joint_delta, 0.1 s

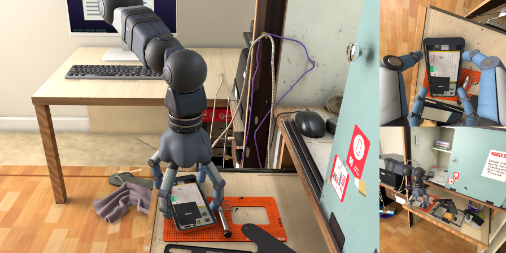R joints -58 1 83 1 -84 -29, 161 253 27, 0 0 -100, 7 100 0, 108, tips 0 -63 147, 62 0 147, 0 62 147, -61 0 147. Torso joints 412. Base. Camera 669 509 488, -79 -38 -48, -44 90 0

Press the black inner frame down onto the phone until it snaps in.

R545502495372508585501t500499500i500500500m500500500r500499500 B500500500
